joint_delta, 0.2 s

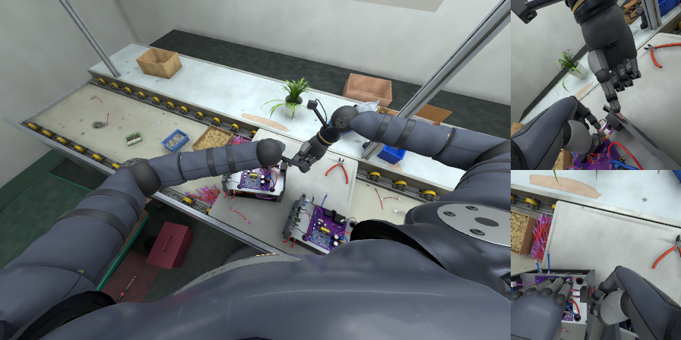R joints 49 70 -69 112 91 -63 93, 412 -221 205, -30 80 -52, 43 -38 -82, 0, tips 14 38 123, 19 49 125, 6 44 68, -10 41 61, -21 40 55. L joints 61 0 -89 95 27 -77 58, 443 -163 186, 6 7 -100, -81 59 0, 0, tips 15 -37 124, 16 -58 125, 6 -43 74, -10 -40 66, -22 -39 60. Torso joints 761. Base. Head -13 60. Camera 115 -16 731, 49 -11 -86, -23 -97 0

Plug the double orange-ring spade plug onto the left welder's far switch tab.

R500499500499500499500500t500503499i500502500m500500500r500500500l500500500 L499500499498499502500501t498502500i500504500m500500500r500500499l500500500 B500500500
